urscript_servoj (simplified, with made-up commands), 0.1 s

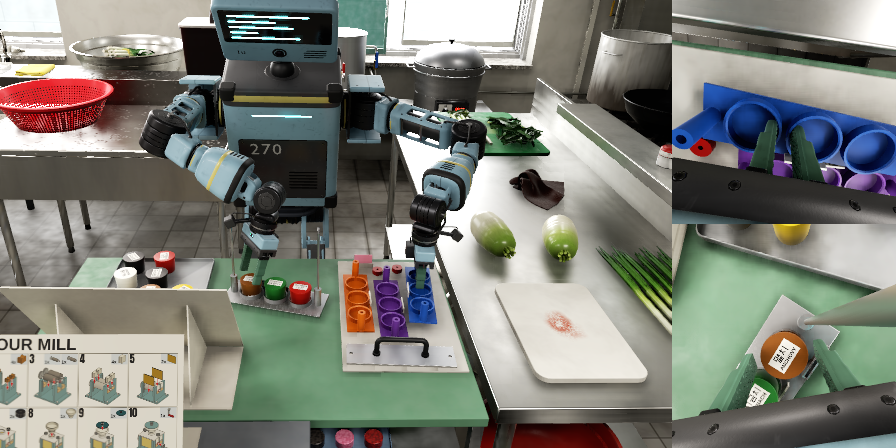R joints 116 9 -116 89 -93 78 -41, 501 -68 921, 15 -25 -96, -87 -50 0, 66. L joints 104 58 -103 93 87 -74 120, 497 370 896, 0 0 -100, 100 -10 0, 17. Torso joints 470. Base. Camera 1737 84 1733, -88 4 -47, 4 100 3
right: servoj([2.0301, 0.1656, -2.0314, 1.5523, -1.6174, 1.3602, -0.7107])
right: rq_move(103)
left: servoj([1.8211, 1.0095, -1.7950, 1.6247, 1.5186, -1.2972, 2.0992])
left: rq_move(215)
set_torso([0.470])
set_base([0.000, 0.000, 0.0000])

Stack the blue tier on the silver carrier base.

right: servoj([2.1148, 0.1942, -2.0012, 1.6118, -1.5475, 1.4058, -0.7164])
left: servoj([1.8913, 0.9680, -1.7855, 1.6386, 1.5618, -1.3681, 2.0478])
left: rq_move(255)
set_torso([0.472])
